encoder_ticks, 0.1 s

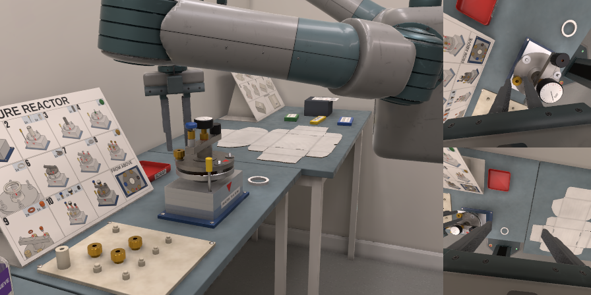R joints 122 25 -95 87 -62 100 -117, 591 -109 368, 0 0 -100, 0 -100 0, 128. L joints 103 42 -96 114 -78 88 -164, 537 188 156, -3 -2 -100, -82 -57 3, 30. Torso joints 630. Base. Camera 42 1028 414, 40 -88 -27, -91 -41 -2
3434,2332,970,3039,1347,3186,722,128,3220,2525,957,3348,1156,3051,187,30,630,0,0,2048

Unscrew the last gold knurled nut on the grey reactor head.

3434,2331,969,3039,1347,3186,722,128,3202,2527,950,3354,1135,3038,192,30,630,0,0,2048
